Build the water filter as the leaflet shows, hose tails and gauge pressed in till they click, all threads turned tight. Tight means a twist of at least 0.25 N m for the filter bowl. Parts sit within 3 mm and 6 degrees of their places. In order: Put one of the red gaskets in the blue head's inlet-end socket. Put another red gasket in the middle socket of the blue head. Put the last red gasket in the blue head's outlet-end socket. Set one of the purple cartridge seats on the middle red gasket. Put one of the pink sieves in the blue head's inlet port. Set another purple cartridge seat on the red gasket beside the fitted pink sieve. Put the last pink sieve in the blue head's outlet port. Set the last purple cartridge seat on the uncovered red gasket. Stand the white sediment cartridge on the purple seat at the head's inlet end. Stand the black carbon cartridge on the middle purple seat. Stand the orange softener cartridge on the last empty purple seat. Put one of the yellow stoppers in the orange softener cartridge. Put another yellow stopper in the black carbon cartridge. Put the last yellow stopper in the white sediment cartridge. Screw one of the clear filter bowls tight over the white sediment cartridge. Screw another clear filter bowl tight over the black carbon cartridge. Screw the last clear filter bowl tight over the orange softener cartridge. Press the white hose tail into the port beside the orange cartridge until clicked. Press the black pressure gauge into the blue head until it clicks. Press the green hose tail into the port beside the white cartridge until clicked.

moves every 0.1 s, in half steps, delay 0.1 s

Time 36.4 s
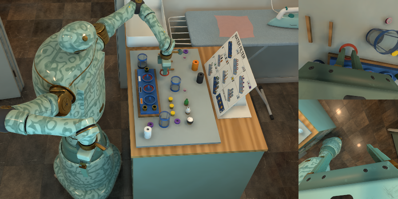C550 R451805420500600500472500404110e379753433 L530872607501600500506500400020e489797666

L447476376
L447478376
L448478378
L450480384
L455486402
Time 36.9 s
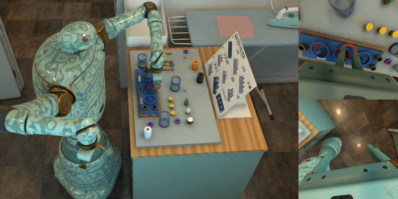C550 R451805420500600500472500404110e379753433 L516866575501600501507501400020e506790646

L467498425
L479518453
L489536474
L496536491
L499526498
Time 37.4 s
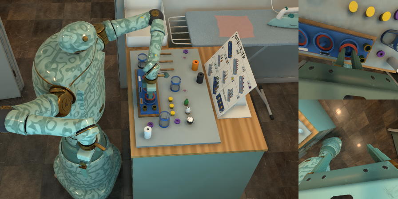C550 R451805420500600500472500404110e379753433 L509871561500600501507501400020e514790628

L500514500
L500508500
hold
hold
hold
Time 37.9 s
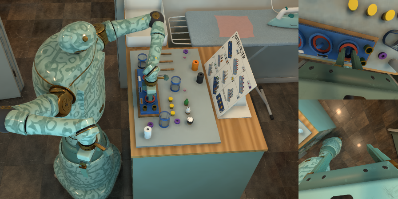C550 R451805420500600500472500404110e379753433 L509873561500600500507500400020e514792628

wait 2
L498500501
L498504501
L498508501
L500510500
L500512500
L500512500
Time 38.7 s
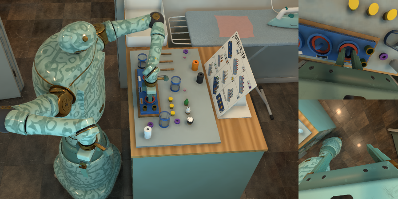C550 R451805420500600500472500404110e379753433 L509876561500600500507500400020e514793628

L500510500
L500508503
L500506503
hold
hold
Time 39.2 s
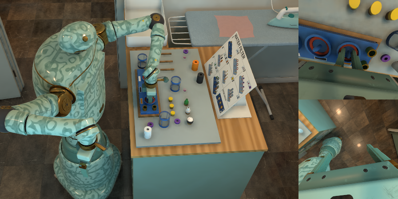C550 R451805420500600500472500404110e379753433 L509878561500600500507500400020e515795628

hold
L499500498500500500494
hold
hold
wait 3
L500478500
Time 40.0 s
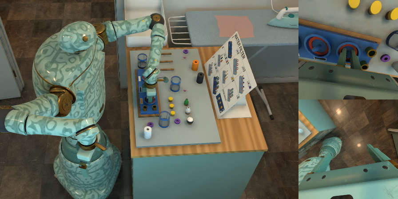C550 R451805420500600500472500404110e379753433 L509878561500600500507500400014e515795627

L500454500
L505432497500502500500
L511422492500506500531
L528434478500508500500
L547454462500510500500
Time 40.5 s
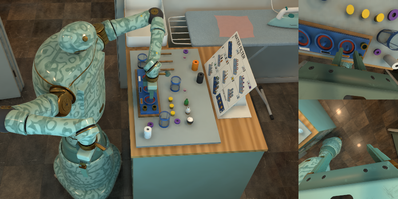C550 R450805420500600500472500404110e379753433 L512862559500600500504500400045e513785628

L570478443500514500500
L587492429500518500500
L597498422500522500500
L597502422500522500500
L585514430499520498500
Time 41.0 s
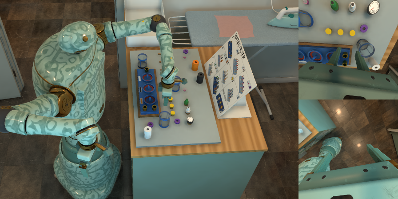C550 R451805420500600500472500404110e379753433 L534859540499600500487500401045e517788609

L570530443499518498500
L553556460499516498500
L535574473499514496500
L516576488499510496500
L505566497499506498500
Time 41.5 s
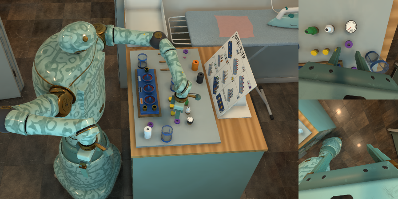C550 R451805420500600500472500404110e379753433 L546873530500600500474500403045e517801594

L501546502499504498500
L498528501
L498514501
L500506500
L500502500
